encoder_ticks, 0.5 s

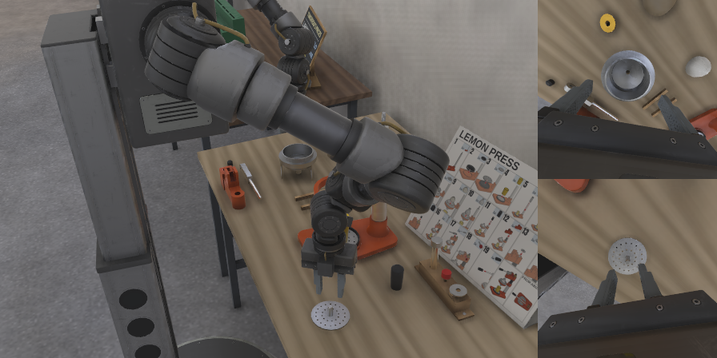R joints 62 26 -125 108 -50 -38 -74, 308 -208 81, 1 -1 -100, 86 -51 1, 36. L joints 75 51 -123 102 -47 -18 -8, 400 387 145, 0 0 -100, 58 -82 0, 110. Torso joints 904. Base. Camera 24 -1080 973, 16 82 -54, 97 -23 -6
2755,2349,628,3272,1482,1620,1205,36,2902,2633,646,3211,1513,1845,1955,110,904,0,0,2048

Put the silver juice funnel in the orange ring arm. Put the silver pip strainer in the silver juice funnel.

2693,2336,619,3155,1572,1646,1100,37,2819,2587,650,3106,1583,1852,1906,110,904,0,0,2048
